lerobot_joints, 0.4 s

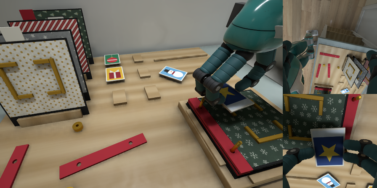R joints 48 71 -48 138 75 -92 -17, 295 -237 83, 0 0 -100, 0 100 0, 44, tips 0 -33 130, 12 29 131, -12 29 130. L joints 107 106 -68 125 -59 102 47, 289 343 354, 1 0 -100, 100 0 1, 126, tips 0 75 145, 12 -74 147, -12 -74 147. Torso joints 482. Base. Head -22 42. Camera 186 -31 244, 69 -28 -67, -37 -93 0
{"right_j1.pos": 48.0, "right_j2.pos": 71.2, "right_j3.pos": -47.8, "right_j4.pos": 137.6, "right_j5.pos": 75.4, "right_j6.pos": -92.0, "right_j7.pos": -17.0, "right_grip.pos": 35, "right_thumb_x.pos": 0.0, "right_thumb_y.pos": -32.9, "right_thumb_z.pos": 130.4, "right_index_x.pos": 11.5, "right_index_y.pos": 28.6, "right_index_z.pos": 130.7, "right_middle_x.pos": -11.5, "right_middle_y.pos": 28.6, "right_middle_z.pos": 130.5, "left_j1.pos": 106.9, "left_j2.pos": 106.0, "left_j3.pos": -68.3, "left_j4.pos": 125.5, "left_j5.pos": -58.6, "left_j6.pos": 102.1, "left_j7.pos": 47.5, "left_grip.pos": 100, "left_thumb_x.pos": 0.0, "left_thumb_y.pos": 75.1, "left_thumb_z.pos": 145.4, "left_index_x.pos": 11.5, "left_index_y.pos": -74.0, "left_index_z.pos": 146.5, "left_middle_x.pos": -11.5, "left_middle_y.pos": -74.0, "left_middle_z.pos": 146.5, "t1.pos": 482.5, "forward.pos": 0.0, "left.pos": 0.0, "turn_left.pos": 0.0, "pan.pos": -22.0, "tilt.pos": 42.1}

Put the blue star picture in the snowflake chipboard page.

{"right_j1.pos": 48.1, "right_j2.pos": 71.2, "right_j3.pos": -47.8, "right_j4.pos": 137.6, "right_j5.pos": 75.4, "right_j6.pos": -92.0, "right_j7.pos": -16.9, "right_grip.pos": 23, "right_thumb_x.pos": 0.0, "right_thumb_y.pos": -28.8, "right_thumb_z.pos": 128.7, "right_index_x.pos": 11.5, "right_index_y.pos": 25.5, "right_index_z.pos": 129.8, "right_middle_x.pos": -11.5, "right_middle_y.pos": 25.5, "right_middle_z.pos": 129.6, "left_j1.pos": 106.9, "left_j2.pos": 106.1, "left_j3.pos": -68.3, "left_j4.pos": 125.5, "left_j5.pos": -58.6, "left_j6.pos": 102.1, "left_j7.pos": 47.4, "left_grip.pos": 100, "left_thumb_x.pos": 0.0, "left_thumb_y.pos": 75.1, "left_thumb_z.pos": 145.4, "left_index_x.pos": 11.5, "left_index_y.pos": -74.0, "left_index_z.pos": 146.5, "left_middle_x.pos": -11.5, "left_middle_y.pos": -74.0, "left_middle_z.pos": 146.5, "t1.pos": 482.4, "forward.pos": -1.8, "left.pos": -3.1, "turn_left.pos": -8.7, "pan.pos": -21.9, "tilt.pos": 42.0}
